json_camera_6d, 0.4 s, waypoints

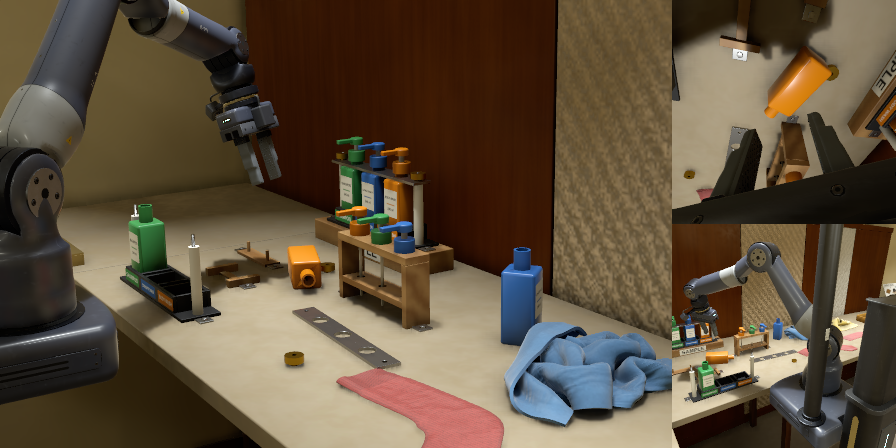R -122 -85 1853, 31 95 7, 50 -22 84, 45. Base. Camera 549, -3 -97 -24
{"arm": {"position": [-0.122, -0.085, 1.853], "rotation": [-0.810, 0.228, 0.540, 0.497, -0.221, 0.839], "gripper": 0.045}, "base": [0.000, 0.000, 0.000]}

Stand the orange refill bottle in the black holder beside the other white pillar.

{"arm": {"position": [-0.150, -0.036, 1.840], "rotation": [-0.866, -0.176, 0.469, 0.498, -0.211, 0.841], "gripper": 0.045}, "base": [0.000, 0.000, 0.000]}
